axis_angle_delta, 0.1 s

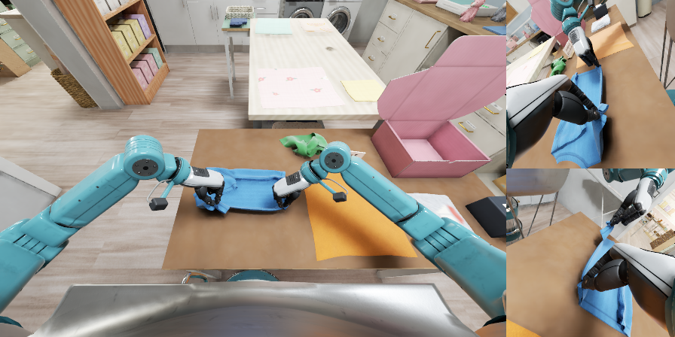R 359 -97 854, -14 0 -99, 0 100 0, 0, tips 13 40 126, 17 53 126, 6 45 63. L 345 112 910, -19 0 -98, -44 89 9, 0, tips 15 -40 125, 16 -53 126, 6 -45 63. Base. Head 0 54. Camera 137 0 1364, 58 0 -81, 0 -100 0

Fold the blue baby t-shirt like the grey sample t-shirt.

right position: 0.9 0.0 0.2; rotation: 0.01 1.00 0.01 4.5; thumb: 0.2 1.4 -0.4; index: 0.2 -1.3 -0.4; middle: 0.0 0.0 0.0
left position: 2.4 0.0 0.7; rotation: 0.01 1.00 0.00 3.0; thumb: 0.3 -2.2 -0.9; index: 0.5 2.3 -1.0; middle: 0.0 0.0 0.1
base: 0.0 0.0 0.0
